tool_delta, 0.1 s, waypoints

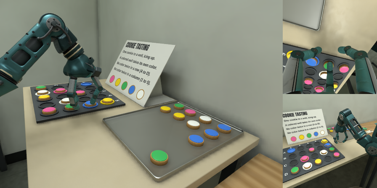R -193 226 535, -1 100 0, -93 -1 -36, 52, tips 0 -34 152, 30 17 153, -30 17 152. Base. Camera 296, 2 33 94, 100 -5 0

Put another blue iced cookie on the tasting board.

R535452498501500509499t500501500i500500500m501500500 B500500500
